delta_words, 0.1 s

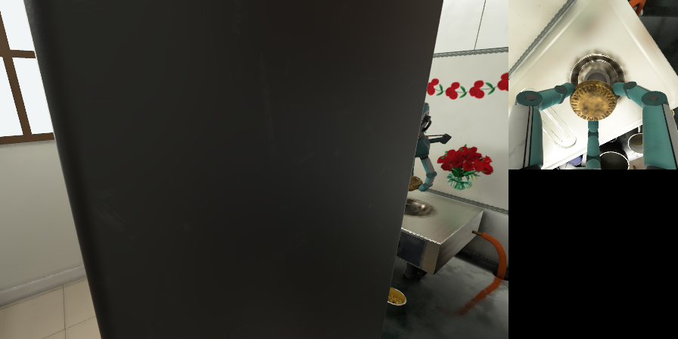R 458 270 736, 20 97 14, -53 22 -82, 67, tips 0 -42 152, 36 21 152, -36 21 152. Base. Camera 503, 0 30 95, 100 0 0

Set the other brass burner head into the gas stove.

R right 2 down 6 near 1 tipaway 0 close 15t500510498i487493497m513491496 B500500500
